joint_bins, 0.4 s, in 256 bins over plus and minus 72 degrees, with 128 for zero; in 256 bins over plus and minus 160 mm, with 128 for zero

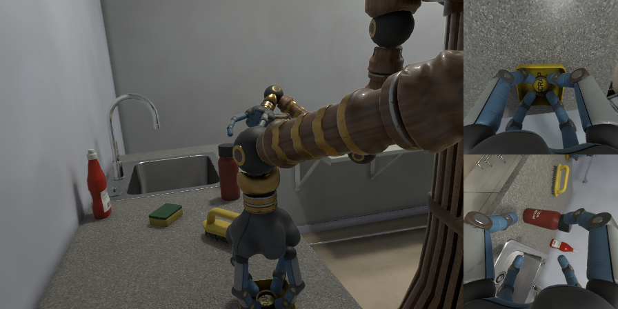R joints 89 13 -55 120 75 -106 -11, 554 -323 161, 42 73 -53, 80 -3 60, 127, tips 0 -74 179, 73 0 179, 0 73 179, -73 0 179. L joints 69 83 -115 118 -109 71 -77, 539 349 27, 0 0 -100, -66 -75 0, 42, tips 0 31 178, 30 1 178, 0 -30 178, -31 0 178. Torso joints 458. Camera 555 894 453, 5 -96 -26, -100 -3 -7

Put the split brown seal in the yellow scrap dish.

128 128 128 128 128 128 128 166 128 128 128 128 128 128 128 128 128 128 128 128 128 128 128 128 128 128 128 60 128 131 128 131 128 128 127 125 128 125 128 129 128
